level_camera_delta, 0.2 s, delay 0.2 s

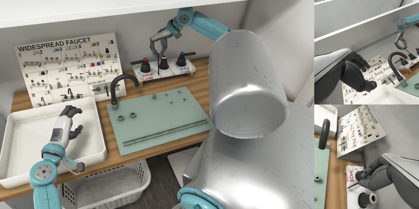R 16 522 893, 0 100 -1, -93 0 36, 4, tips 16 36 124, 21 55 125, 3 56 126. L -264 561 508, 15 52 84, 8 84 -53, 40, tips 15 -19 124, 21 -75 125, 4 -74 125. Base. Camera 709, 1 69 73, 100 -2 0

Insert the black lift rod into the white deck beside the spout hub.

R486500564501500500496t501512496i499493497m501494497 L500500500500500500501t500501500i500500500m500500500 B500500500
